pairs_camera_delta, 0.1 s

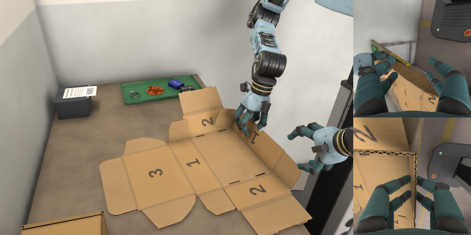R 221 39 875, -19 86 48, 92 -2 39, 0, tips 18 -8 128, 19 6 127, -19 6 128, -19 -7 128. L 334 85 730, -24 22 95, 25 96 -16, 63, tips 19 40 131, 19 -40 131, -19 -39 131, -19 40 131. Base. Camera 554, -1 -83 -55

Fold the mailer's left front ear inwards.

R: position x=+0 y=+0 z=+0 rotation rx=+0.2 ry=-0.1 rz=-0.2 thumb thumb_x=+0 thumb_y=+12 thumb_z=-6 index index_x=+0 index_y=-20 index_z=-12 middle middle_x=+0 middle_y=-21 middle_z=-13 ring ring_x=+0 ring_y=+22 ring_z=-13 | L: position x=+1 y=+2 z=+3 rotation rx=-0.1 ry=-0.6 rz=-0.3 grip=+1 thumb thumb_x=+0 thumb_y=-1 thumb_z=+0 index index_x=+0 index_y=+0 index_z=+0 middle middle_x=+0 middle_y=+0 middle_z=+0 ring ring_x=+0 ring_y=+0 ring_z=+0 | base forward=+0 left=+0 turn_left=+0.0
